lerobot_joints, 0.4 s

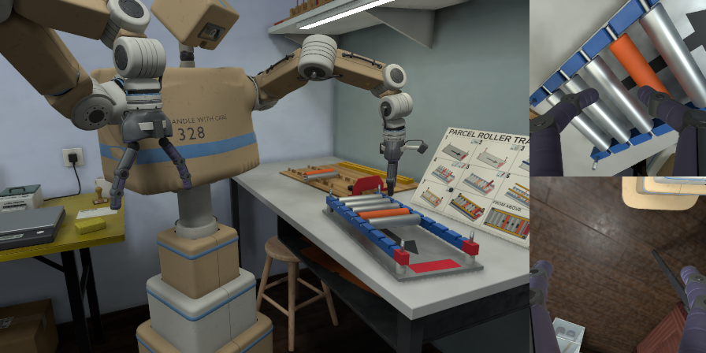R joints 149 43 -122 138 -66 34 91, 270 -277 245, 0 0 -100, 0 100 0, 126, tips 0 -74 146, 0 74 147. L joints 113 -19 123 86 59 28 -51, 441 379 132, -5 15 -99, 30 -94 -16, 39, tips 0 28 146, 0 -27 146. Torso joints 491. Base. Camera 856 -607 428, -66 71 -24, 74 68 -3
{"right_j1.pos": 148.7, "right_j2.pos": 42.9, "right_j3.pos": -122.2, "right_j4.pos": 138.5, "right_j5.pos": -66.4, "right_j6.pos": 33.7, "right_j7.pos": 91.0, "right_grip.pos": 100, "right_thumb_x.pos": 0.0, "right_thumb_y.pos": -74.4, "right_thumb_z.pos": 146.1, "right_index_x.pos": 0.0, "right_index_y.pos": 73.7, "right_index_z.pos": 146.7, "left_j1.pos": 112.8, "left_j2.pos": -19.2, "left_j3.pos": 122.6, "left_j4.pos": 85.6, "left_j5.pos": 58.9, "left_j6.pos": 27.9, "left_j7.pos": -50.5, "left_grip.pos": 31, "left_thumb_x.pos": 0.0, "left_thumb_y.pos": 28.0, "left_thumb_z.pos": 145.8, "left_index_x.pos": 0.0, "left_index_y.pos": -27.2, "left_index_z.pos": 146.1, "t1.pos": 491.3, "forward.pos": 0.0, "left.pos": 0.0, "turn_left.pos": 0.0}

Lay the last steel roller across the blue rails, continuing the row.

{"right_j1.pos": 148.7, "right_j2.pos": 42.9, "right_j3.pos": -122.2, "right_j4.pos": 138.5, "right_j5.pos": -66.4, "right_j6.pos": 33.7, "right_j7.pos": 91.0, "right_grip.pos": 100, "right_thumb_x.pos": 0.0, "right_thumb_y.pos": -74.4, "right_thumb_z.pos": 146.1, "right_index_x.pos": 0.0, "right_index_y.pos": 73.6, "right_index_z.pos": 146.8, "left_j1.pos": 113.6, "left_j2.pos": -19.0, "left_j3.pos": 123.5, "left_j4.pos": 86.9, "left_j5.pos": 57.4, "left_j6.pos": 27.7, "left_j7.pos": -54.0, "left_grip.pos": 31, "left_thumb_x.pos": 0.0, "left_thumb_y.pos": 27.6, "left_thumb_z.pos": 145.8, "left_index_x.pos": 0.0, "left_index_y.pos": -26.6, "left_index_z.pos": 146.1, "t1.pos": 491.4, "forward.pos": -0.1, "left.pos": -0.1, "turn_left.pos": 0.0}
